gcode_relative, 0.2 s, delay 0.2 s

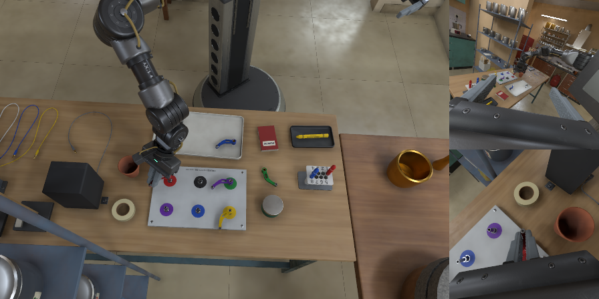R 420 -727 61, 12 -49 -86, -96 -28 3, 8. L 464 67 392, -9 -99 -7, -99 8 13, 110. Camera 802 -780 987, -33 29 -90, 59 81 4

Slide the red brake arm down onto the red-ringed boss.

T1 G91 G1 X0.7 Y0.3 Z-3.5 A0.2 B-0.2 C0.0 S0.4
